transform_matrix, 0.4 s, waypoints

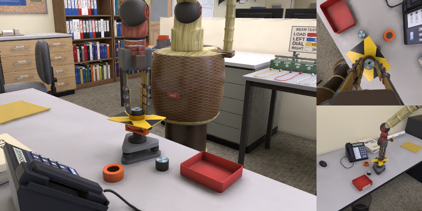R 659 61 168, -1 0 -100, 76 -65 -1, 38. Camera 1400 479 441, -86 -40 -30, -42 91 0
matrix: 0.647 0.762 -0.011 0.659 0.762 -0.647 0.000 0.061 -0.007 -0.009 -1.000 0.168; gripper: 0.038

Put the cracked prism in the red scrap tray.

matrix: 0.647 0.762 -0.011 0.659 0.762 -0.647 0.000 0.063 -0.007 -0.009 -1.000 0.193; gripper: 0.029
